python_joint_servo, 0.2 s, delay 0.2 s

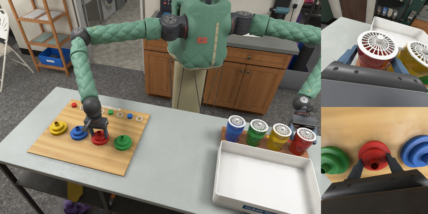R joints 72 91 -87 102 -93 75 -150, 591 -726 43, 0 0 -100, -32 -95 0, 65. L joints 90 62 -113 112 -7 -25 -83, 859 275 117, 85 -39 -34, -42 -91 0, 92. Torso joints 740. Base. Camera 1441 -554 987, -73 14 -67, 18 98 1
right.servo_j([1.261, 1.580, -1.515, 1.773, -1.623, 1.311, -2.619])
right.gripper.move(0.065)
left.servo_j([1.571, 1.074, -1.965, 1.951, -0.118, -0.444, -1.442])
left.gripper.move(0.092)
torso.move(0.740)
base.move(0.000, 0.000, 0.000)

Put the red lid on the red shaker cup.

right.servo_j([1.279, 1.589, -1.478, 1.793, -1.612, 1.366, -2.610])
right.gripper.move(0.055)
